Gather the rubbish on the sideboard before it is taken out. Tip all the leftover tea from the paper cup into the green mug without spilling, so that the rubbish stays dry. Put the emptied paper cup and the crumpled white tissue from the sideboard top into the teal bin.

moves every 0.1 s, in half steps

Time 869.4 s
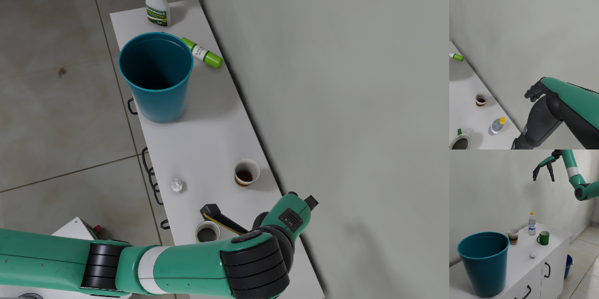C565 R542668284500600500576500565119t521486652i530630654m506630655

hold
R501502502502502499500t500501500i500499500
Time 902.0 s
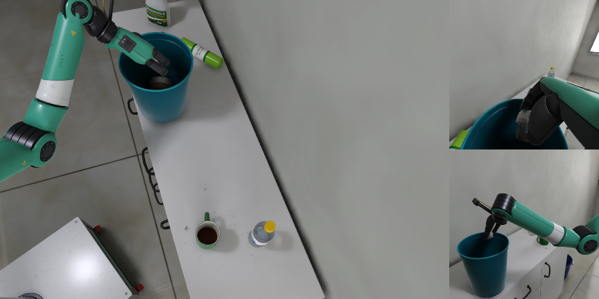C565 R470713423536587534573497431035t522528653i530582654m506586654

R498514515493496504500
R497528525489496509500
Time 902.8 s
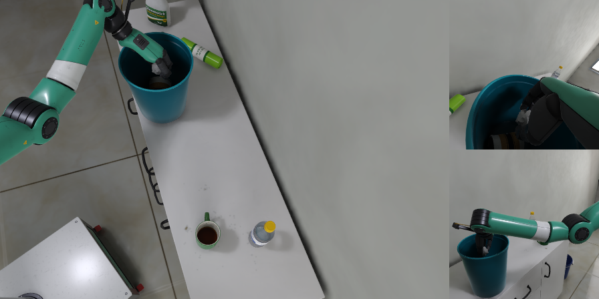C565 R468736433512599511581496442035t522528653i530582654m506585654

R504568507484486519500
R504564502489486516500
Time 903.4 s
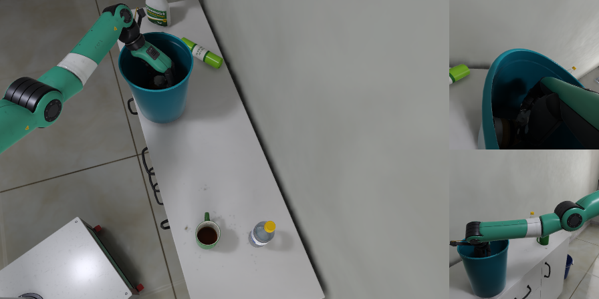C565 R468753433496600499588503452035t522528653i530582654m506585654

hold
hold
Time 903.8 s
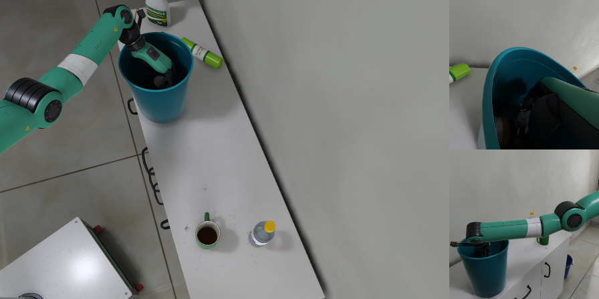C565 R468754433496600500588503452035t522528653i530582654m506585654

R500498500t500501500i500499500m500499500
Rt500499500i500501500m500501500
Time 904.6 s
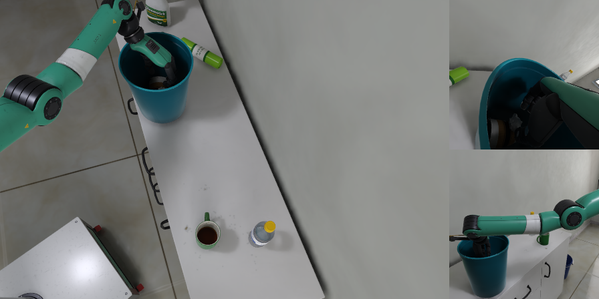C565 R468744433495600496588503452051t521521653i530592655m506593654

R497400499490498503500t500484500i500518500m500517500
R497394502490494503500t500483500i500518500m500517500
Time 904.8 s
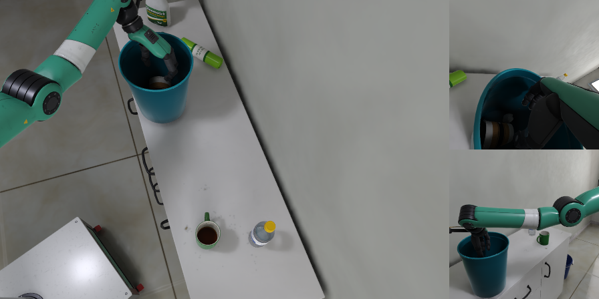C565 R467736433494600494588502452067t521514654i530601655m506602654

R496392505489490505500t500484500i500515500m500517500
R499398505487482506500t501487500i500513501m500517500
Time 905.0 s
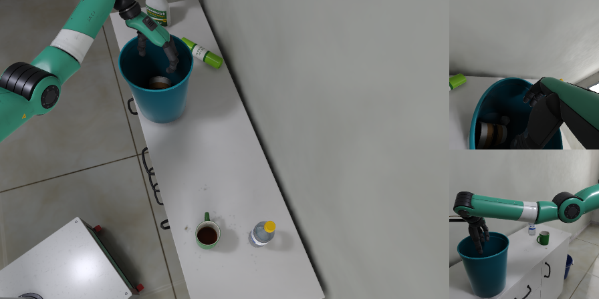C565 R467721433493599489590502455095t521500654i530615655m506616655

R503412505485474507500t500487499i500512500m500514500
R506434506485470509500t500491498
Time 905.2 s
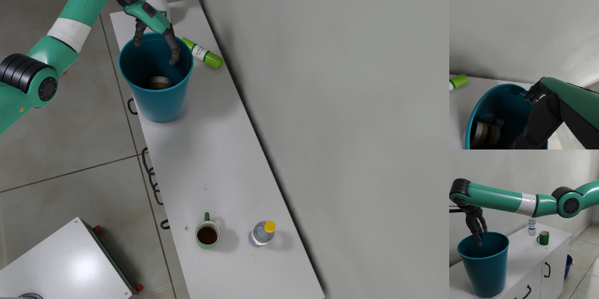C565 R467711433492598483593502464113t522492653i530625655m506626655

R508454505485468509500i500505499m500504500
R508470502486468511500
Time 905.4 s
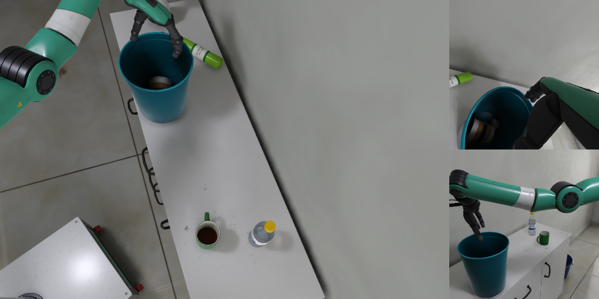C565 R468706434491597476597503476119t521487652i530626655m506630655

R507480500487468513500i500503499
R504486495485470514500
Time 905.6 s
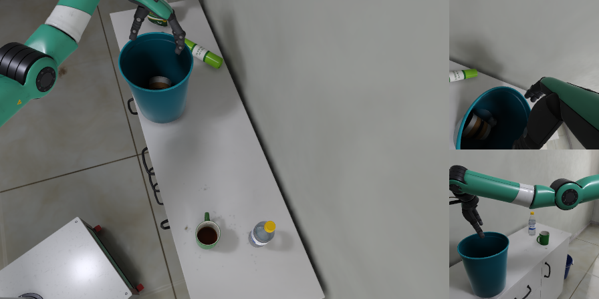C565 R469703433489595469599507488119t521487652i530629654m506630655

R502486492483472515500
R500486488483472518500
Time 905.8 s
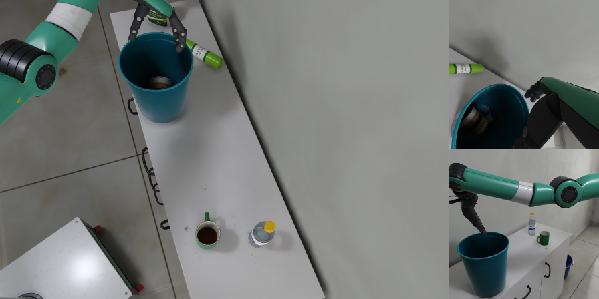C565 R469702432488592462599512498119t521487652i530630654m506630655

R497488483483474518500
R492486479484482517500
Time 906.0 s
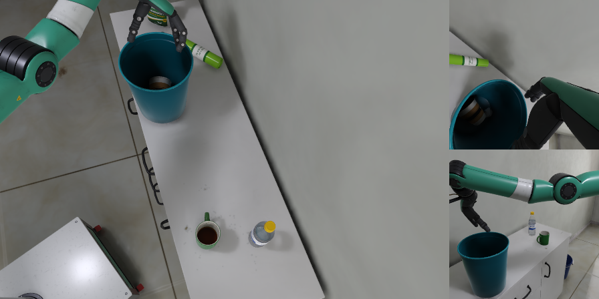C565 R468700430486588454598519507119t521487652i530630654m506630655

R489488478486488516500
R491492482489494513500
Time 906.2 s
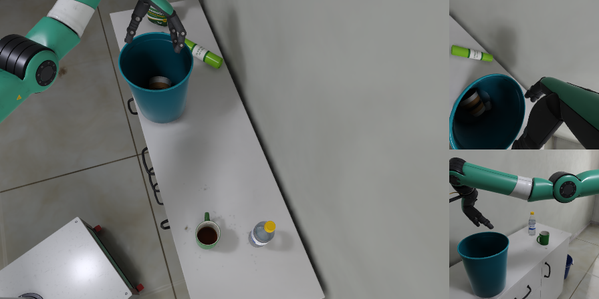C565 R467699428483584449596526511119t521487652i530630654m506630655

R494494487494498509500
hold
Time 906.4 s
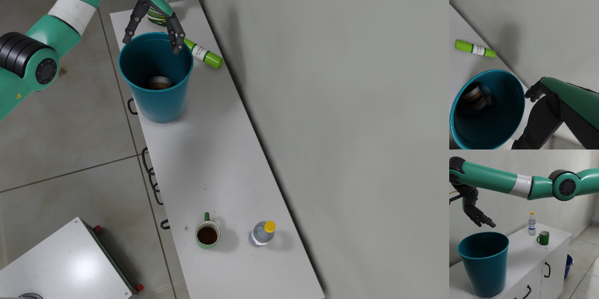C565 R466698426481582447595529511119t521487652i530630654m506630655

R499498498
hold
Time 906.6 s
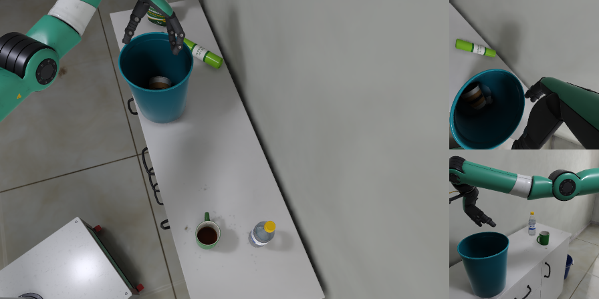C565 R466698426481582446595530511119t521487652i530630654m506630655

hold
hold
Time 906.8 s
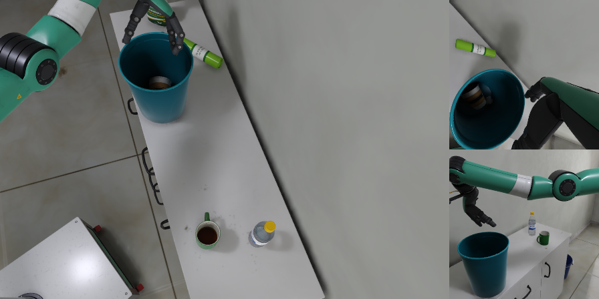C565 R466698426480582446595530511119t521487652i530630654m506630655

hold
hold
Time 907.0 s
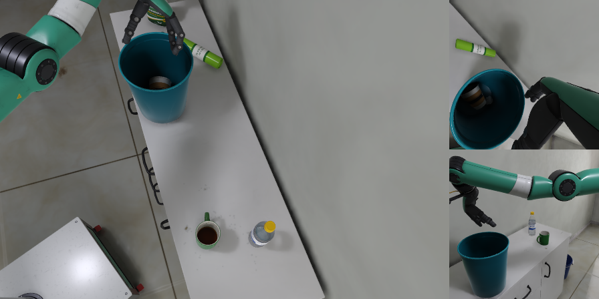C565 R466698426480582446595530511119t521487652i530630654m506630655

hold
hold
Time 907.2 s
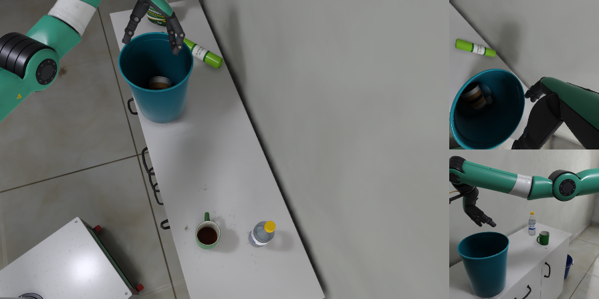C565 R466698426480582446595530511119t521487652i530630654m506630655

hold
hold
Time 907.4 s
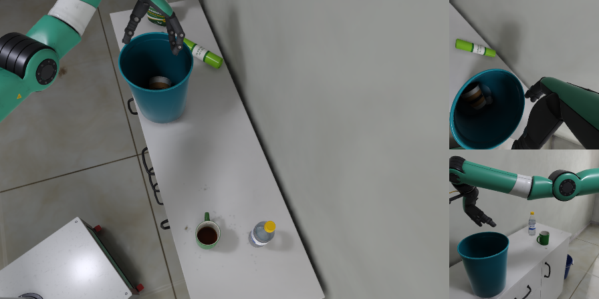C565 R466698426480582446595530511119t521487652i530630654m506630655

hold
hold
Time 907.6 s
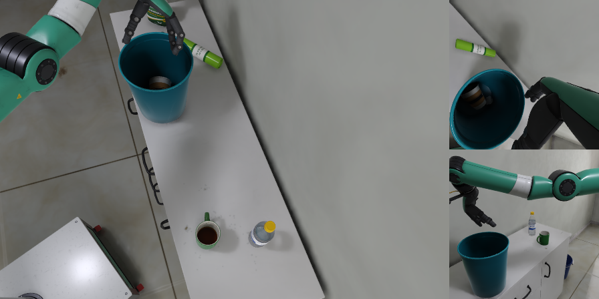C565 R466698426480582446595530511119t521487652i530630654m506630655

hold
hold
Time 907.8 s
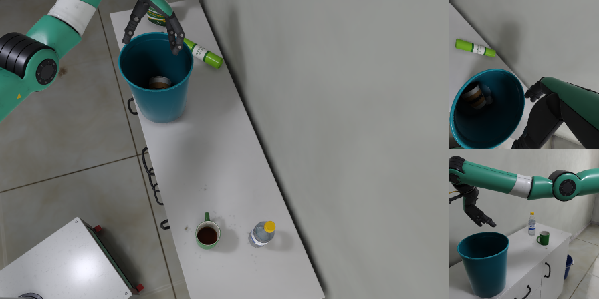C565 R466698426480582446595530511119t521487652i530630654m506630655

hold
hold
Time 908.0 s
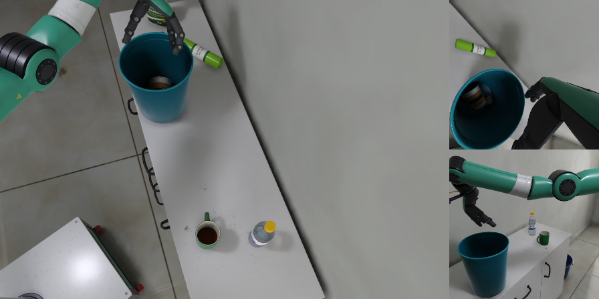C565 R466698426480582446595530511119t521487652i530630654m506630655

done
